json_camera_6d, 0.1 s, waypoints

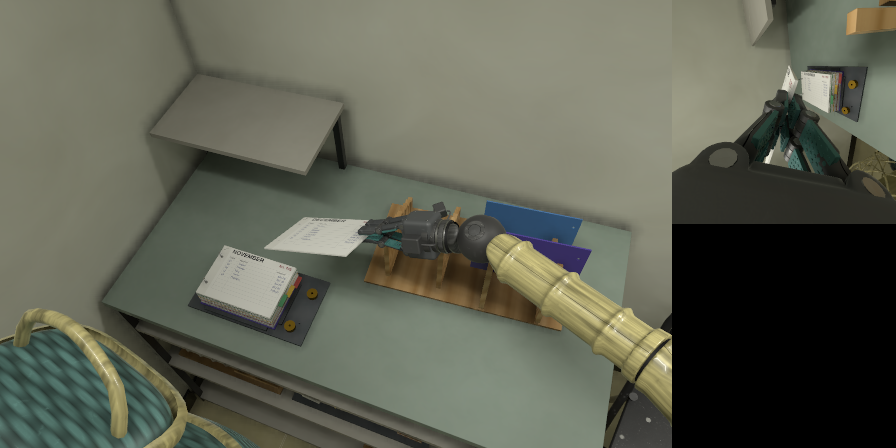R 72 14 1102, -82 -5 58, 22 89 39, 3. Base. Camera 1213, -11 -58 -80
{"arm": {"position": [0.072, 0.014, 1.102], "rotation": [0.535, -0.444, 0.718, 0.217, 0.894, 0.391], "gripper": 0.003}, "base": [0.000, 0.000, 0.000]}

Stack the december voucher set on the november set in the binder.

{"arm": {"position": [0.012, 0.046, 1.159], "rotation": [0.428, -0.579, 0.694, 0.191, 0.809, 0.556], "gripper": 0.000}, "base": [0.000, 0.000, -0.001]}
